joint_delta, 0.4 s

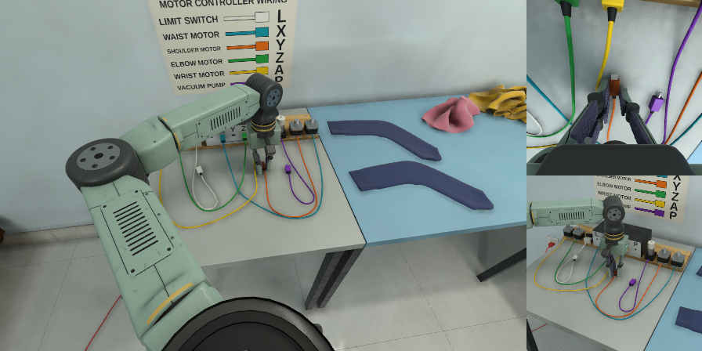R joints -37 90 91 94 90 89 119, 762 -88 22, 0 0 -100, 9 -100 0, 15. Torso joints 618. Camera 233 -11 584, 65 -9 -75, -14 -99 0

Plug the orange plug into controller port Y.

R499511489501488510500485
